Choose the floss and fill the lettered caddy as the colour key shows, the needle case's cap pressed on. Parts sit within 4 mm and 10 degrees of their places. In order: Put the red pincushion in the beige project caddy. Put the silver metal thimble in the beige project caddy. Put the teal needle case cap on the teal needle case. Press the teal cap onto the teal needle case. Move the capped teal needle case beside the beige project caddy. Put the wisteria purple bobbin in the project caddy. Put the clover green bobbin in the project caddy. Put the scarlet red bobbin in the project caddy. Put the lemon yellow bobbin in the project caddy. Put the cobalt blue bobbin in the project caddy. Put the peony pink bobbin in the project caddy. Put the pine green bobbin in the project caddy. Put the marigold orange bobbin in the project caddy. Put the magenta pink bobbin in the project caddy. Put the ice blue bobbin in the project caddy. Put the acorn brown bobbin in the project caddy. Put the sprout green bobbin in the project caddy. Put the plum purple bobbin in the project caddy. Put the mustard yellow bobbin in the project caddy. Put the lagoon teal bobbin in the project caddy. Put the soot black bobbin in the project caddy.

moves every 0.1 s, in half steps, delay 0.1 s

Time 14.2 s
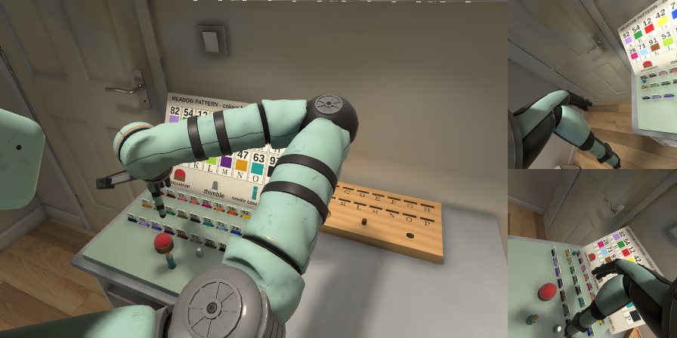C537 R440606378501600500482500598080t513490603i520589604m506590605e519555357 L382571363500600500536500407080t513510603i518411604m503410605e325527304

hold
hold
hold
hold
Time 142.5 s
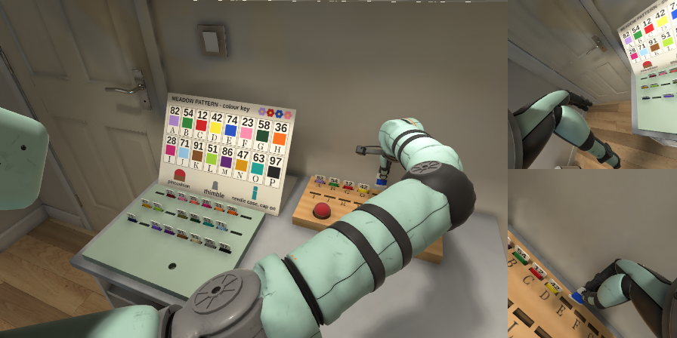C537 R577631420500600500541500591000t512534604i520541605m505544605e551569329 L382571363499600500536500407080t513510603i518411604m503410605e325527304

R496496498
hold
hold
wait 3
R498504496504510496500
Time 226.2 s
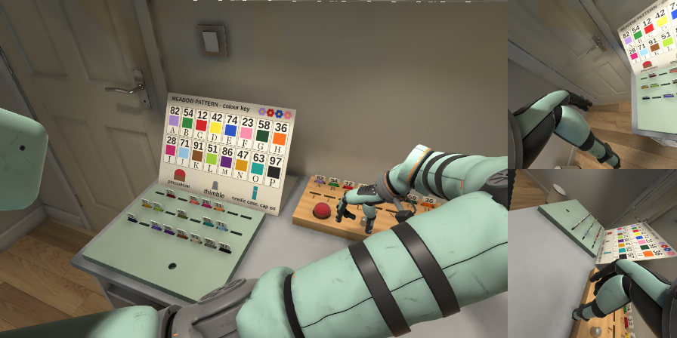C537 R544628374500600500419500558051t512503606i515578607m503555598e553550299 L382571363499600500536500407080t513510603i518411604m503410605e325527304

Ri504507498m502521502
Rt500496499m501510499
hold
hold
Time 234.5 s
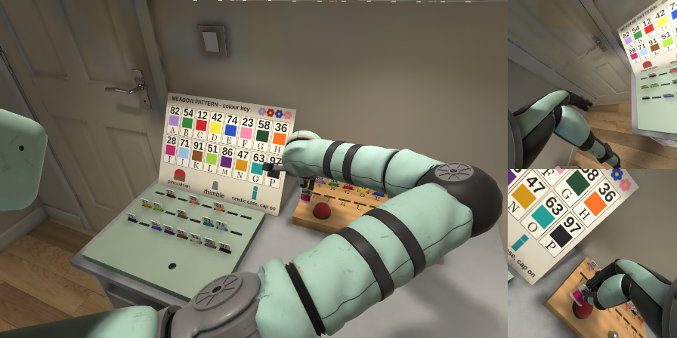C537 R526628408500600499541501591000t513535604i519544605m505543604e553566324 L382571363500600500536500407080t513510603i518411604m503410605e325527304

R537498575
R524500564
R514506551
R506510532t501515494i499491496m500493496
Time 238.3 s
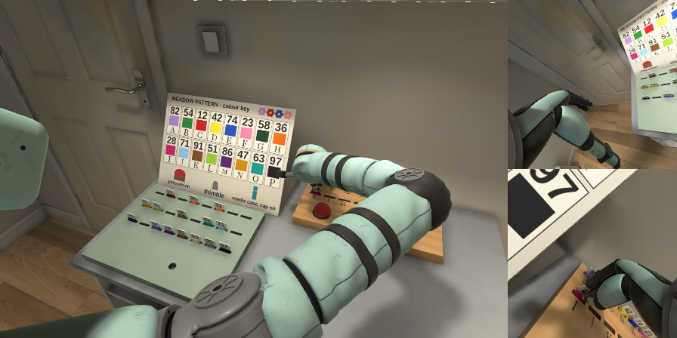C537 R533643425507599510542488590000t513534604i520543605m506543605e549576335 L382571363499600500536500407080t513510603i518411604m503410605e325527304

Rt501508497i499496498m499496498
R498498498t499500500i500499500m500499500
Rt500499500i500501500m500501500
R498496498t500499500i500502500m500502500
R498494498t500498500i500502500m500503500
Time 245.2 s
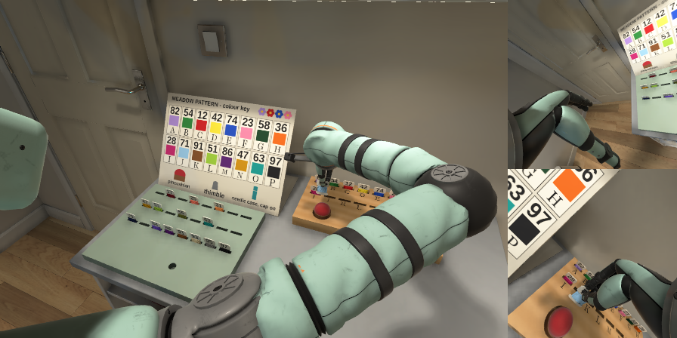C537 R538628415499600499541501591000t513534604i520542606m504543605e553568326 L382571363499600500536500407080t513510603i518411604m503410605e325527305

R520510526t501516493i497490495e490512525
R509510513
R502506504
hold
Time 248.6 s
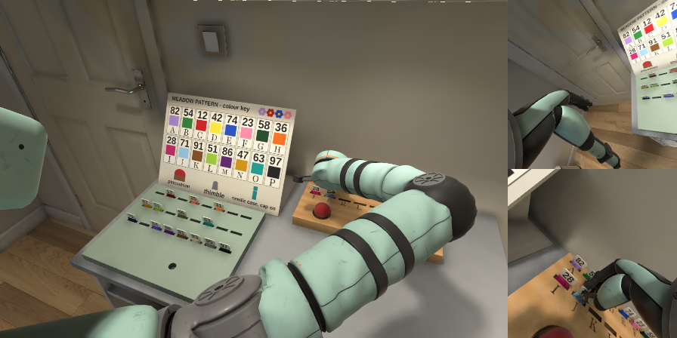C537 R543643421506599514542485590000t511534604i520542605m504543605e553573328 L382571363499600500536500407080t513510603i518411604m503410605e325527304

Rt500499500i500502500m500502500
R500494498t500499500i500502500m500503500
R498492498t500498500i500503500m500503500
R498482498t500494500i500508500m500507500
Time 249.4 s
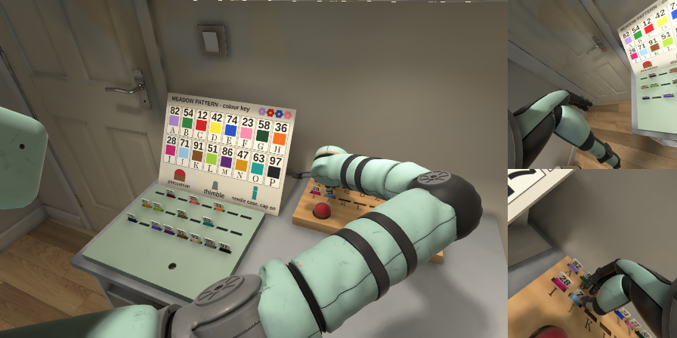C537 R542639419506599514542485590012t512527604i520551605m505552605e553571326 L382571363499600500536500407080t513510603i518411604m503410605e325527304

R438486437496500502500
R424492436
R416496442496500502500
R409498449494500502500
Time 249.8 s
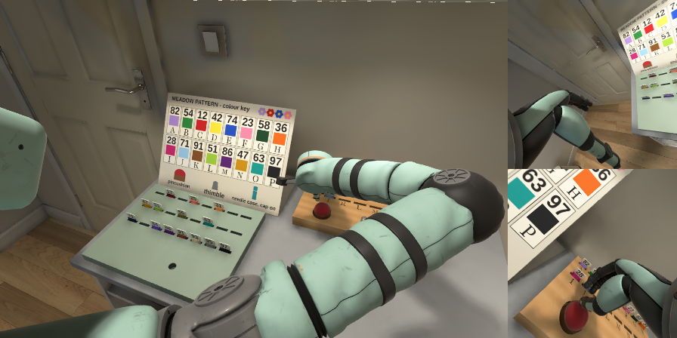C537 R529635407505599513542486590013t513526604i520552605m505553605e554567321 L382571363499600500536500407080t513510603i518411604m503410605e325527305

R403498457494500502500
R400498463494498502500
R398498467494498504500e476524556 Le500502502
R398496473
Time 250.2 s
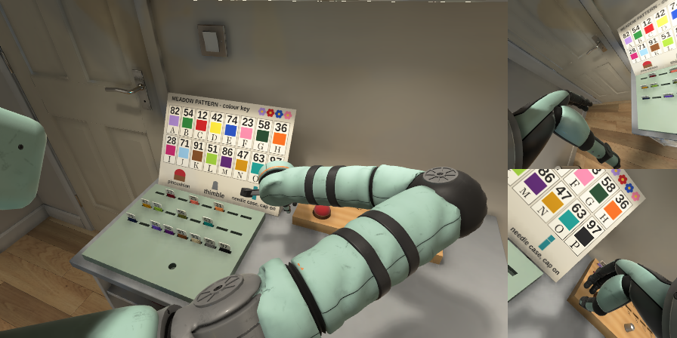C537 R509636398504599510542490590013t513526604i520552605m505553605e553570327 L382571363499600500536500407080t513510603i518411604m503410605e325527305

R397496479494500502500
R397496483494500502500
R397496485494500502500
R397496487496498502500
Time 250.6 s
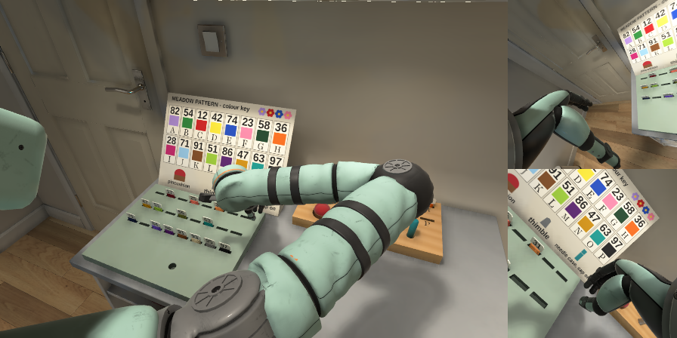C537 R484635393502600505542494591013t513526604i520552605m505553605e540578346 L382571363499600500536500407080t513510603i518411604m503410605e325527305

R395496488496498502500
R394498490496500502500
R398498493496500502500
R406500493
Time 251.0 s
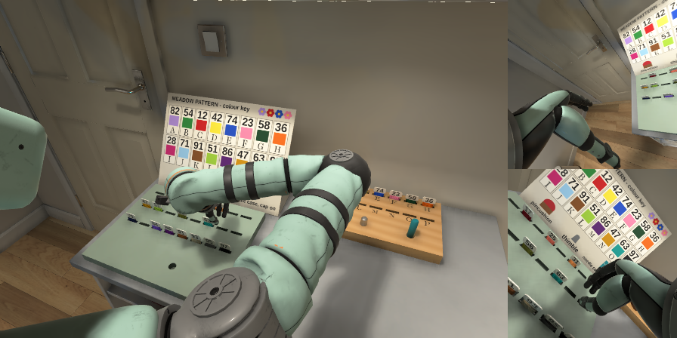C537 R464635391501600502541497591013t513526604i520552605m505553605e526581358 L382571363499600500536500407080t513510603i518411604m503410605e325527305

R416504496498500502500
R432510497
R450514496500498502500
R470516498500498502500
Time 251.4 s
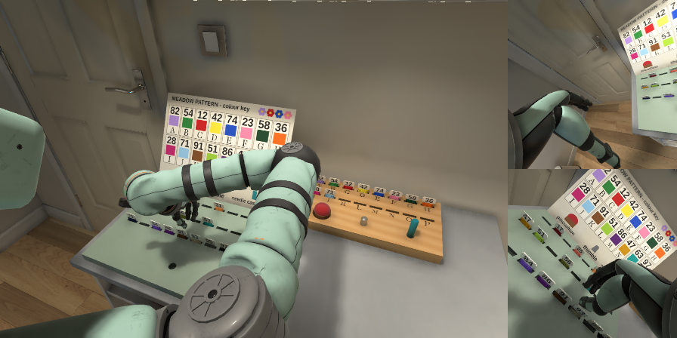C537 R444638391501600500541499591013t513526604i520552605m505553605e506583367 L382571363500600500536500407080t513510603i518411604m503410605e325527304

R488516499
hold
R500500498
hold
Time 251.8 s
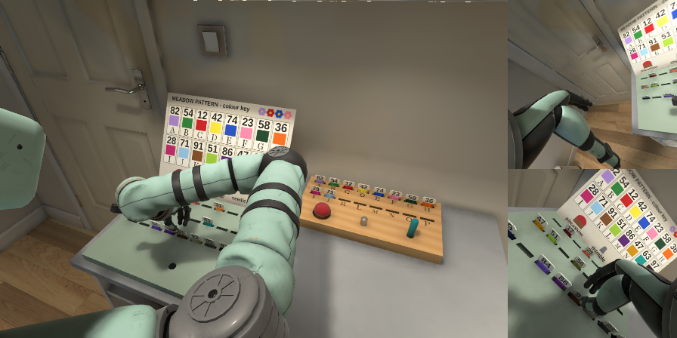C537 R441641391500600500541500591013t513526604i520552605m505553605e505585367 L382571363500600500536500407080t513510603i518411604m503410605e325527304

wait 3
R502496498
R504496498
hold
R502498498
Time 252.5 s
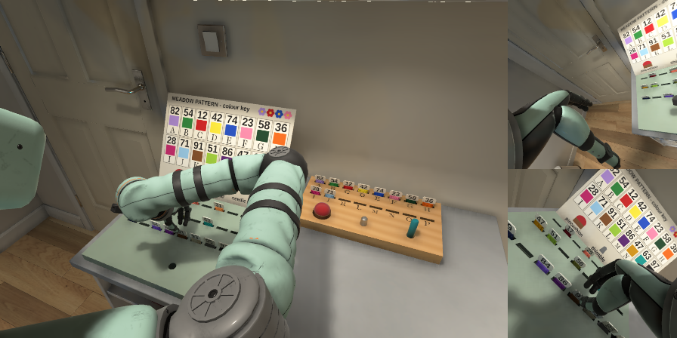C537 R441641391500600500541500591013t513526604i520552605m505553605e505584367 L382571363500600500536500407080t513510603i518411604m503410605e325527304

hold
hold
R500508498
R498518496t500501501i500498500m500497500
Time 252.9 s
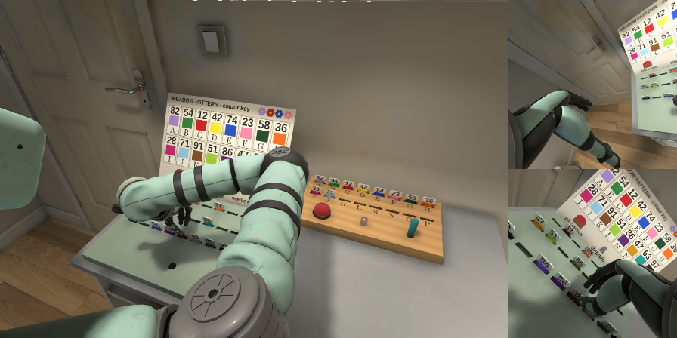C537 R441641391500600500541500591013t513526604i520552605m505553605e505585367 L382571363500600500536500407080t513510603i518411604m503410605e325527304

R498518496t500504501i500495500m500495500
R500512498
R500506498t500506500i500495500m500495500
R500502498t500506500i500495500m500495500
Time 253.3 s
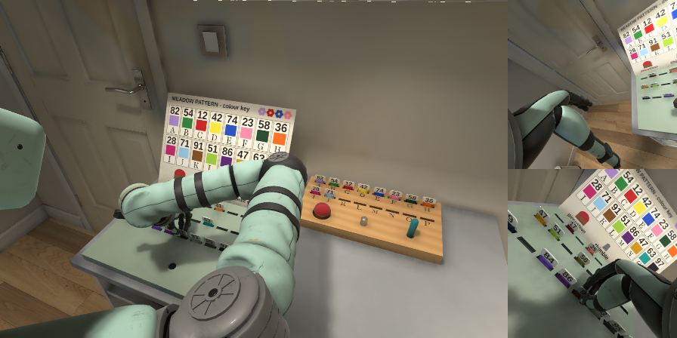C537 R441645391500600500541500591006t513529605i520548605m505548605e505587367 L382571363500600500536500407080t513510603i518411604m503410605e325527304

Rt500506500i500495500m500495500
Rt500503499i500499499m500499499
Rt501509496i499496498m500497498
R500496498t502516493i498493497m500494496
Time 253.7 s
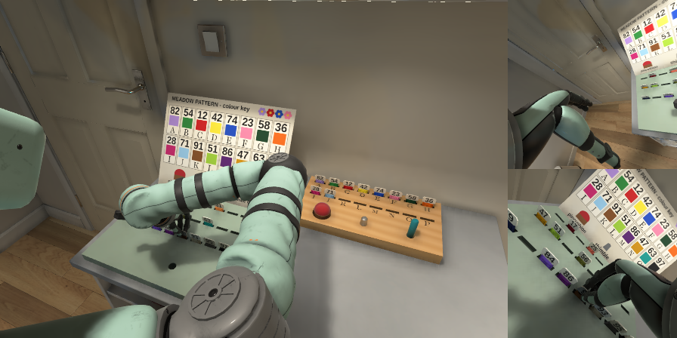C537 R441646391500600500541500591000t513533605i520545605m505545605e505588367 L382571363500600500536500407080t513510603i518411604m503410605e325527304

R500484498t502519492i498491497m499491496
R500470496t502517492m499491495
R500452496
R504440498i497492496
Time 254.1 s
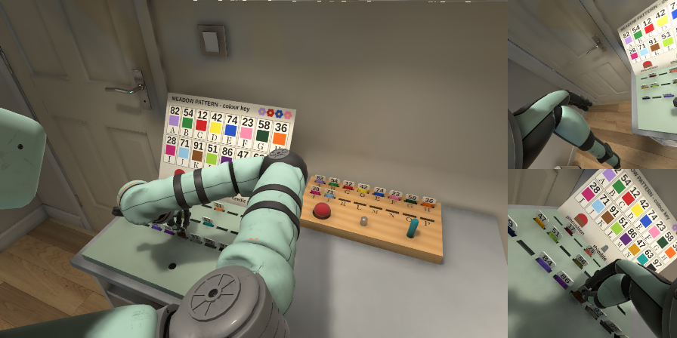C537 R441640391500600500541500591000t513535604i521544605m504544605e505584367 L382571363500600500536500407080t513510603i518411604m503410605e325527304

R520438497t502517493m500492496
R542446495
R573462495
R596478497
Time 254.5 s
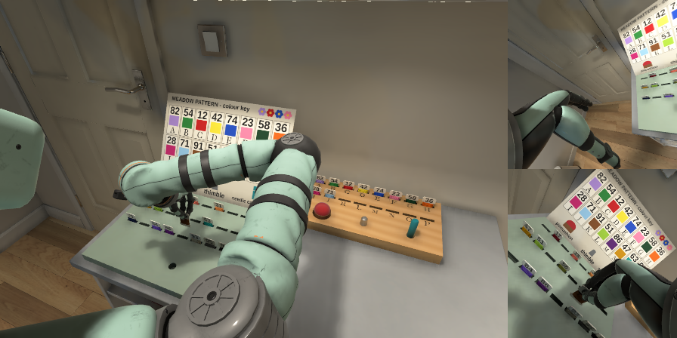C537 R450629390500600500541500591000t513535604i520544605m505544605e515575364 L382571363500600500536500407080t513510603i518411604m503410605e325527304

R606488500
R608494502
R606498504
R606498508
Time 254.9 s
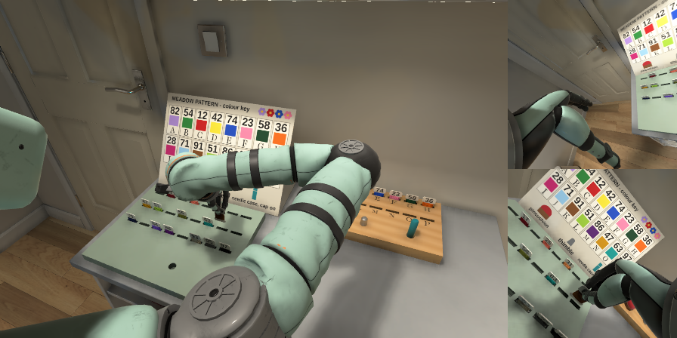C537 R471628390500600500541500591000t513535604i520544605m505544605e531574354 L382571363500600500536500407080t513510603i518411604m503410605e325527304

R605496512
R605496516
R603498519500502500500
R603498521
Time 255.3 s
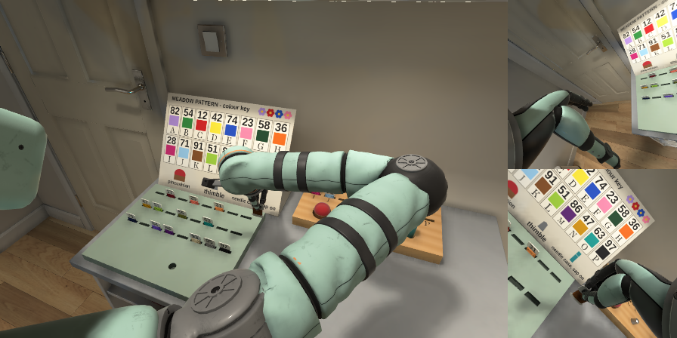C537 R494628394500600500541500591000t513535604i520544605m505544605e547571336 L382571363500600500536500407080t513510603i518411604m503410605e325527304

R600496525
R600494529
R600496533
R598496535
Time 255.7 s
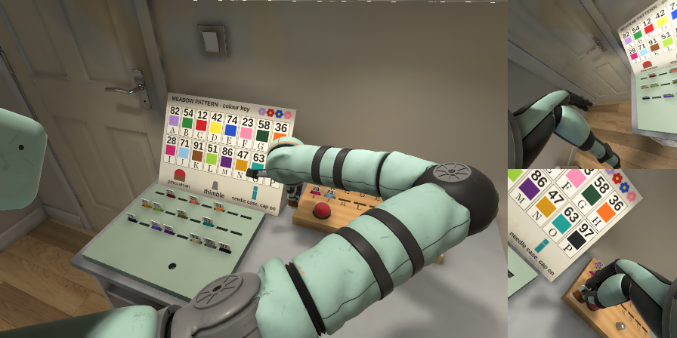C537 R519628401500600500541501591000t513535604i520544605m505544605e554565321 L382571363500600500536500407080t513510603i518411604m503410605e325527305

R598496537
R595496541
R585498540
R576500537
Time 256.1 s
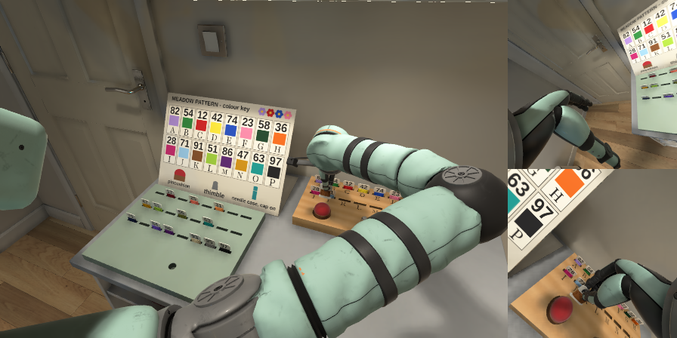C537 R538628409499600500541501591000t513535604i520544605m505544605e554564319 L382571363500600500536500407080t513510603i518411604m503410605e325527305

R562502532
R546506527
R527510516
R514510507
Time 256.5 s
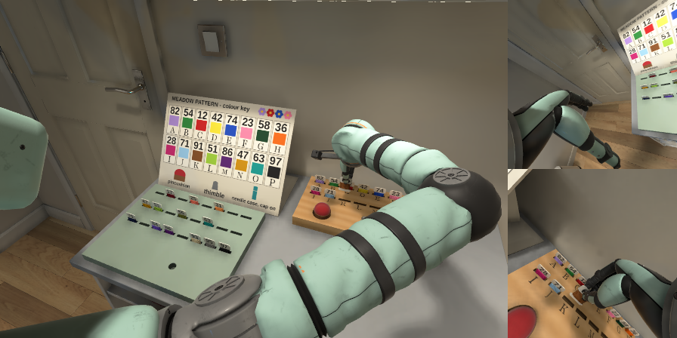C537 R552630416499600500541500591000t513535604i520544605m505544605e554568323 L382571363499600500536500407080t513510603i518411604m503410605e325527304

R504506502
hold
hold
hold
hold
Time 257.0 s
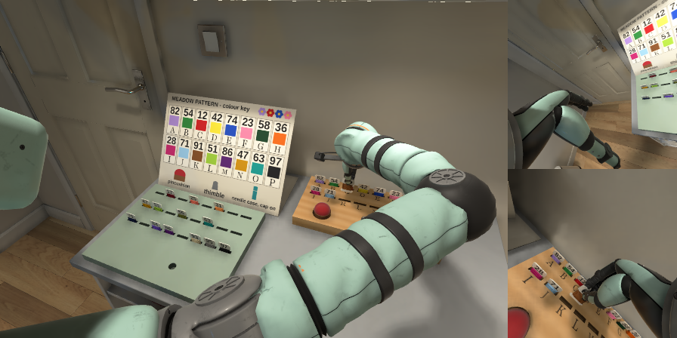C537 R553631416500600500541500591000t513535604i520544605m505544605e554568323 L382571363500600500536500407080t513510603i518411604m503410605e325527304

hold
R494494498
hold
hold
hold
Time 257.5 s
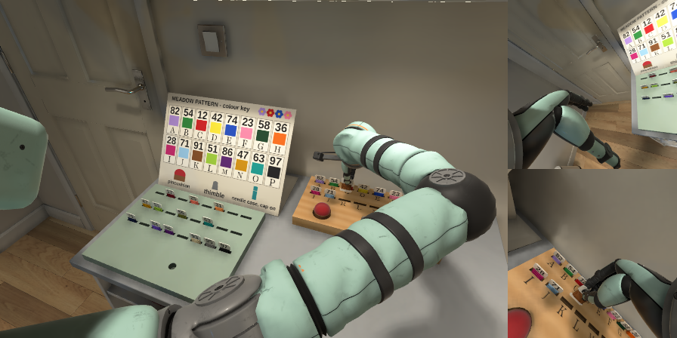C537 R552631416500600500541500591000t513535604i520544605m505544605e554568323 L382571363499600500536500407080t513510603i518411604m503410605e325527304

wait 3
R498506496504500496500
R498516494510500495500
R498522494512498495500
R497524492510498497500t501516493
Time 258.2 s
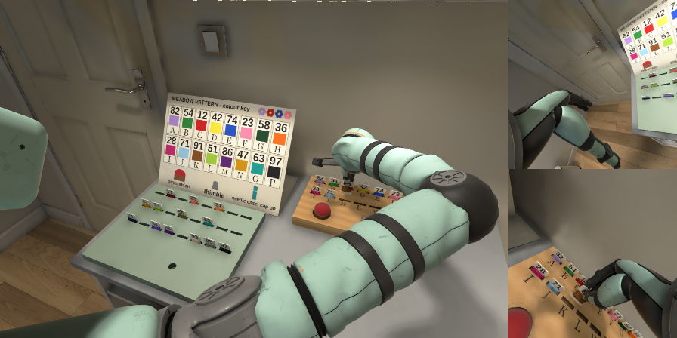C537 R552634416502600505541495591000t513535604i520544605m505544605e554568323 L382571363500600500536500407080t513510603i518411604m503410605e325527304

R496522494
R498518498
R498514498
R500510498
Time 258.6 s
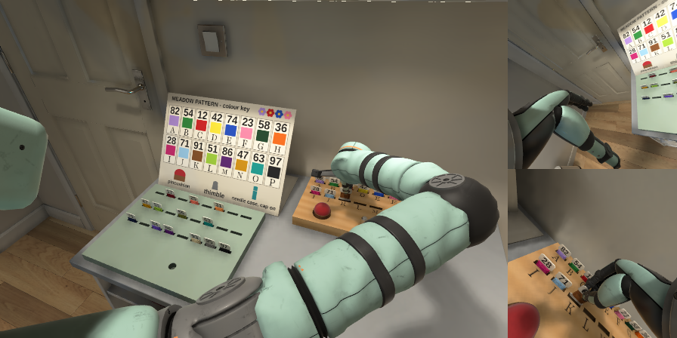C537 R552639416503600508540491591000t512535604i520544605m505544605e555570322 L382571363499600500536500407080t513510603i518411604m503410605e325527304

R500508498
R498508498
R498506498
R498504498
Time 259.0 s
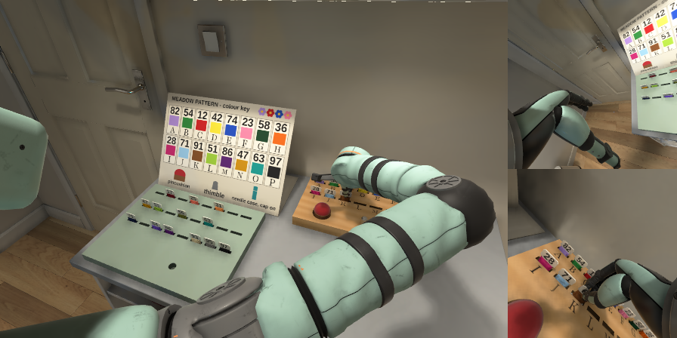C537 R552642416503600508541491591000t512535604i520544605m505544605e554571323 L382571363499600500536500407080t513510603i518411604m503410605e325527304

hold
R498498498
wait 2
R498498496t501512495i499494497m500493496
Rt500504499i500498499m500498499
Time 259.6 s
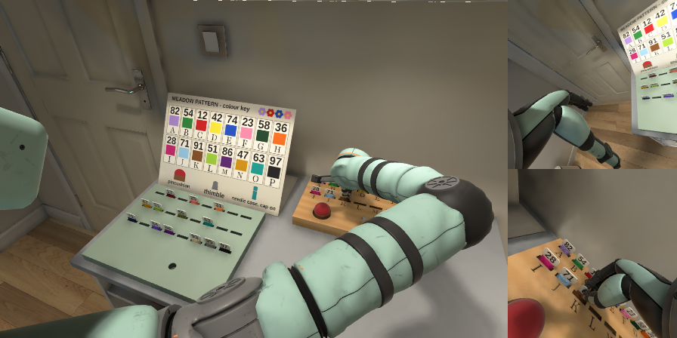C537 R552643416503600508540491591000t512535604i520544605m505544605e554571323 L382571363499600500536500407080t513510603i518411604m503410605e325527304

Rt500499500i500501500m500501500
Rt500499500i500501500
R498494498t500499500i500502500m500502500
R498490498t500498500i500502500m500502500
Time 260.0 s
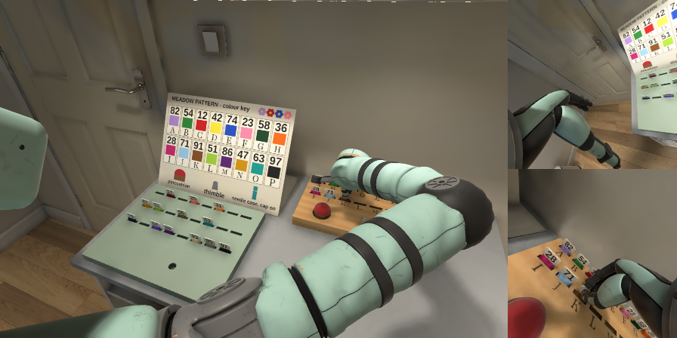C537 R552643416503600508540491591000t512533604i520545605m505545605e554571323 L382571363500600500536500407080t513510603i518411604m503410605e325527304

R498482498t500494500i500506500m500506500
R496472496t500494500m500506500
R483464483t500495500
R466464468i500502500
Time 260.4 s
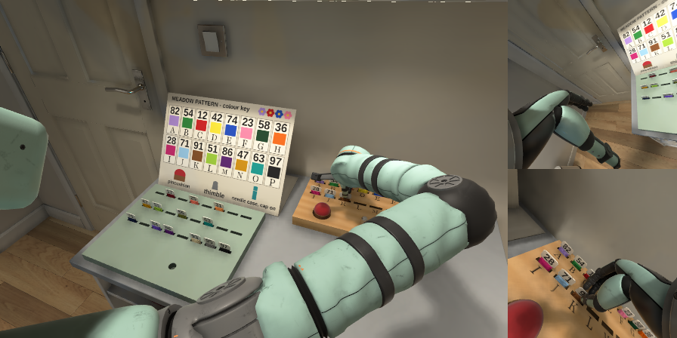C537 R551639415503600508541491591010t512528604i520551605m505551605e555569321 L382571363499600500536500407080t513510603i518411604m503410605e325527304

R443474454
R424486444498500500500
R410494447
R401496455
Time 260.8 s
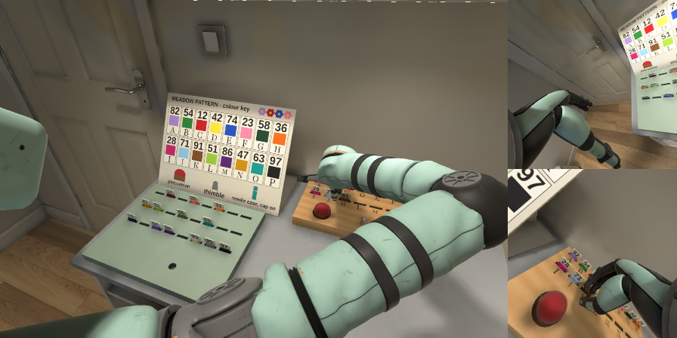C537 R540635407504600508541491591013t512527604i520552605m505552605e555565318 L382571363499600500536500407080t513510603i518411604m503410605e325527304

R394498464496500502500
R392498472
R391498480e482534557
R391496488498500502500e473538568
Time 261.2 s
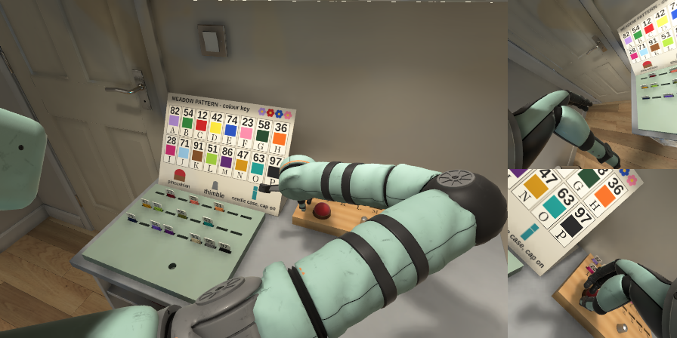C537 R518635399503600506541493591013t512527604i520552605m505552605e554568322 L382571363499600500536500407080t513510603i518411604m503410605e325527305

R390496496e467542576
R390498500496500502500
R389496506
R391494510
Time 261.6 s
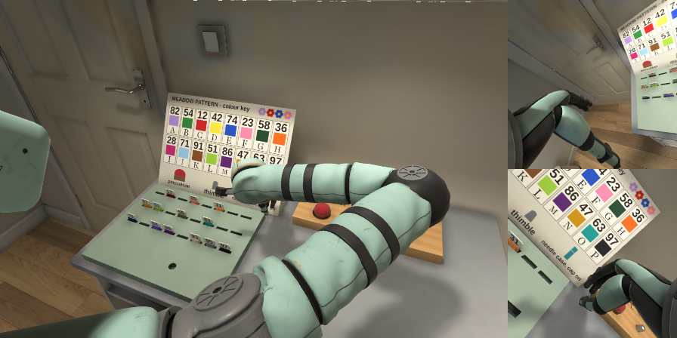C537 R494636398502600505541495591013t512527604i520552605m505552605e547576338 L382571363499600500536500407080t513510603i518411604m503410605e325528305

R391496512498498502500
R393496514
R394498519498500502500
R394498523
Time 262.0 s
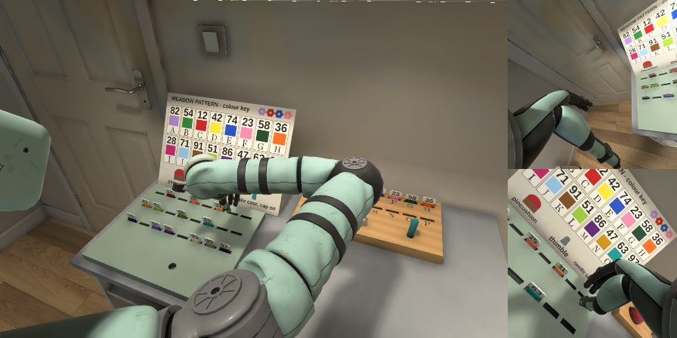C537 R470635402501600503541497591013t512527604i520552605m505552605e531583355 L382571363499600500536500407080t513510603i518411604m503410605e325528305

R394496525
R396496527500500502500
R398496529498500502500
R400498529
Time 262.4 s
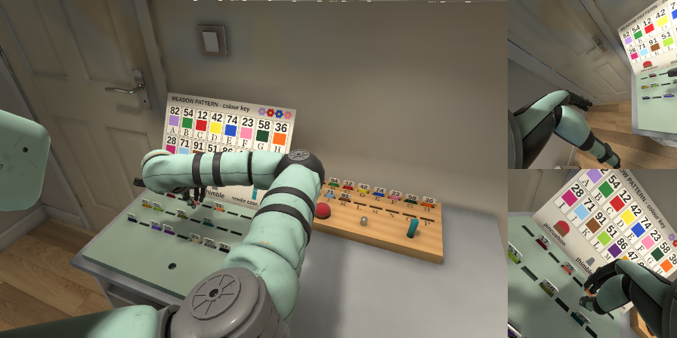C537 R447635408501600501541499591013t512527604i520552605m505552605e509586366 L382571363499600500536500407080t513510603i518411604m503410605e325528305

R406502529
R416504528
R432510523
R449516516
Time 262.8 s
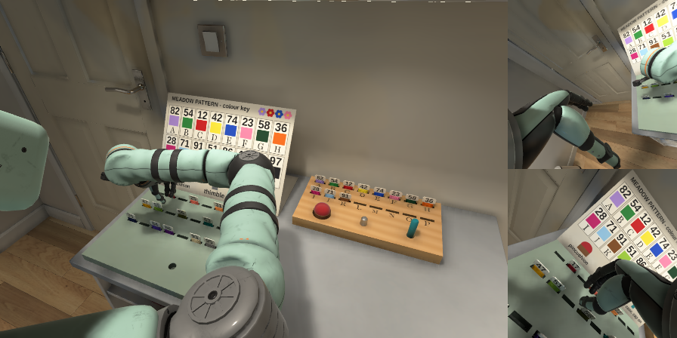C537 R426636415501600500541500591013t512527604i520552605m505552605e487588370 L382571363500600500536500407080t513510603i518411604m503410605e325528304

R471518510500500504500
R490516505
R500508502502498502500
R502502500
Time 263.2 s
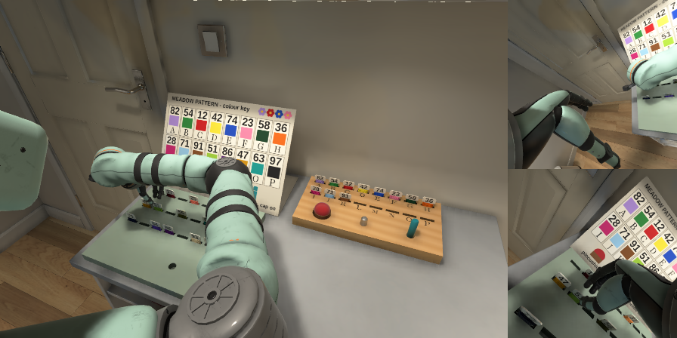C537 R418640417500600499541501591013t512527604i520552605m505552605e479591369 L382571363500600500536500407080t513510603i518411604m503410605e325528304

hold
hold
hold
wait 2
R506496498
